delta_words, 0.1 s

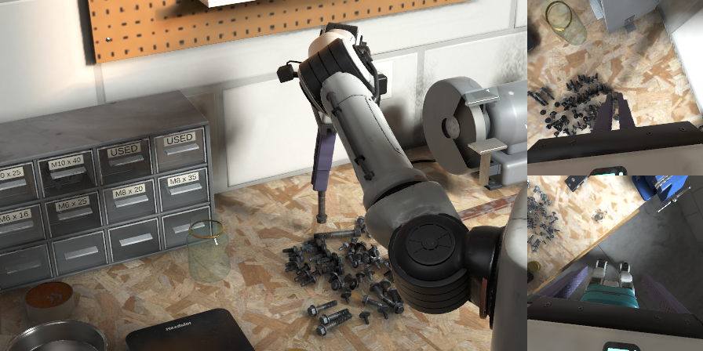R 482 543 965, 0 100 0, 93 0 -38, 128. L 74 739 1383, -14 99 -1, -8 0 100, 12. Camera 1750, -2 46 89, 100 4 0

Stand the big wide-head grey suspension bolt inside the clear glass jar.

R right 0 L left 5 up 16 near 3 tipaway 0 close 4
